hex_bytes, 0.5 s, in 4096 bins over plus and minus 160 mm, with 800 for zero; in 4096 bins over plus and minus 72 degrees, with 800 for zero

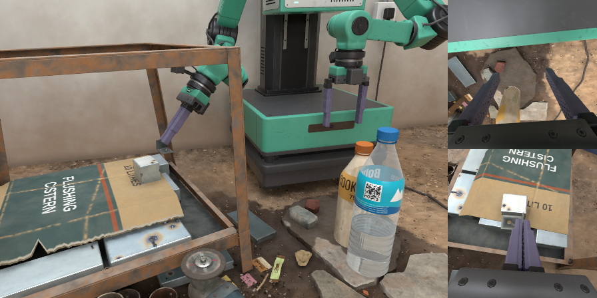R -148 249 730, -57 74 -36, -53 0 85, 1. L 301 235 799, 0 100 0, 98 0 20, 80. Camera 471, -1 36 93, 100 3 0

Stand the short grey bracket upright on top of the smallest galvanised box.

9877FF9DE7FF7DC7FFFFF800800800800800800000
